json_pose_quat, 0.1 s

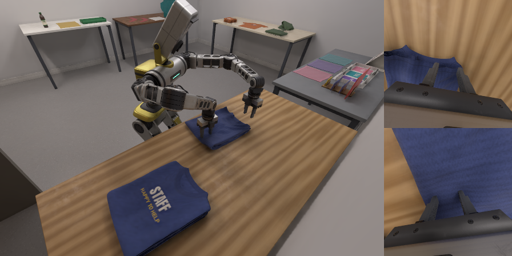R 363 -103 821, -1 0 -100, 51 86 0, 49. L 547 121 884, 1 0 -100, 86 -51 1, 44. Base. Camera 619 -847 1540, -32 68 -65, 90 44 2
{"right": {"position": [0.363, -0.103, 0.821], "rotation": [0.003, -0.262, -0.965, 0.001], "gripper": 0.049}, "left": {"position": [0.547, 0.121, 0.884], "rotation": [0.003, 0.868, 0.497, 0.002], "gripper": 0.044}, "base": [0.000, 0.000, 0.000]}

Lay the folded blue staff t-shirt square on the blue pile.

{"right": {"position": [0.363, -0.104, 0.820], "rotation": [0.003, -0.262, -0.965, 0.003]}, "left": {"position": [0.542, 0.123, 0.897], "rotation": [0.002, 0.868, 0.497, 0.001]}}
